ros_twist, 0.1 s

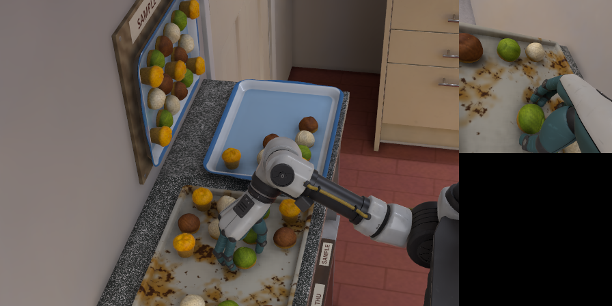R 507 -127 21, 0 0 -100, 71 71 0, 53, tips 15 13 124, 23 81 125, 7 81 125, -10 40 66, -22 39 60. Base. Camera 237 817 1112, 22 -73 -64, -97 -24 -6

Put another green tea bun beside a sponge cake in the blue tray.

twist: {linear: {x: 0.000, y: 0.000, z: 0.000}, angular: {x: 0.00, y: 0.00, z: 0.00}}
gripper: {position: 0.053}
thumb: {thumb_x: 0.000, thumb_y: 0.000, thumb_z: 0.000}
index: {index_x: 0.000, index_y: 0.000, index_z: 0.000}
middle: {middle_x: 0.000, middle_y: 0.000, middle_z: 0.000}
ring: {ring_x: 0.000, ring_y: 0.000, ring_z: 0.000}
little: {little_x: 0.000, little_y: 0.000, little_z: 0.000}
cmd_vel: {linear: {x: 0.000, y: 0.000}, angular: {z: 0.00}}
